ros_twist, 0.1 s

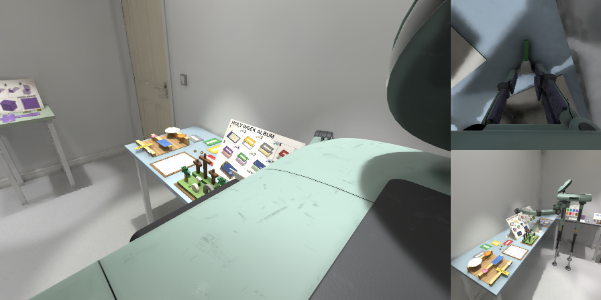R 776 361 824, -8 -13 -99, 85 -53 0, 32. Base. Camera -101 71 1439, 61 64 -46, 73 -68 2

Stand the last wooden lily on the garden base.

twist: {linear: {x: -0.024, y: 0.034, z: 0.131}, angular: {x: 0.00, y: 0.00, z: 0.00}}
gripper: {position: 0.000}
cmd_vel: {linear: {x: 0.000, y: 0.000}, angular: {z: 0.00}}
